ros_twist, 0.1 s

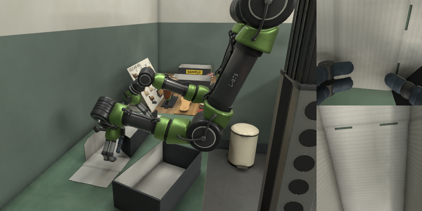R 565 -148 74, 2 0 -100, -100 5 -2, 126, tips 0 -100 129, 12 100 130, -12 102 129. L 548 119 29, 4 0 -100, -5 -100 -1, 39, tips 0 28 129, 12 -28 131, -12 -28 131. Base. Camera 186 905 552, 22 -92 -34, -97 -23 0

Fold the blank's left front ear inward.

right_twist: {linear: {x: 0.000, y: 0.000, z: 0.000}, angular: {x: 0.00, y: 0.00, z: 0.00}}
right_gripper: {position: 0.126}
right_thumb: {thumb_x: 0.000, thumb_y: 0.000, thumb_z: 0.000}
right_index: {index_x: 0.000, index_y: 0.000, index_z: 0.000}
right_middle: {middle_x: 0.000, middle_y: 0.000, middle_z: 0.000}
left_twist: {linear: {x: -0.043, y: -0.029, z: 0.000}, angular: {x: 0.00, y: 0.00, z: 0.00}}
left_gripper: {position: 0.039}
left_thumb: {thumb_x: 0.000, thumb_y: 0.000, thumb_z: 0.000}
left_index: {index_x: 0.000, index_y: 0.000, index_z: 0.000}
left_middle: {middle_x: 0.000, middle_y: 0.000, middle_z: 0.000}
cmd_vel: {linear: {x: 0.000, y: 0.000}, angular: {z: 0.00}}
